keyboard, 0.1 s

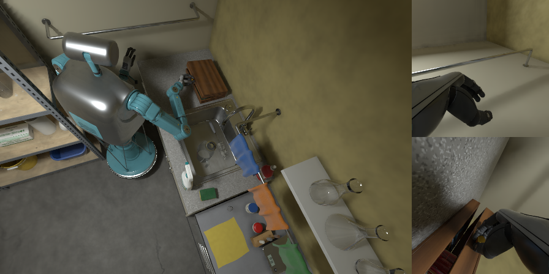R 81 1186 967, 90 27 36, -37 0 93, 4, tips 11 36 123, 23 53 124, 4 57 124. L -328 1087 1063, 26 11 96, -3 99 -10, 34, tips 15 -22 124, 21 -71 126, 4 -71 126. Base. Camera 1278, 14 91 40, 99 -15 0

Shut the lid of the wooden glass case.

R> a1 f3 x4 thumb 1 0 -1 L> x1
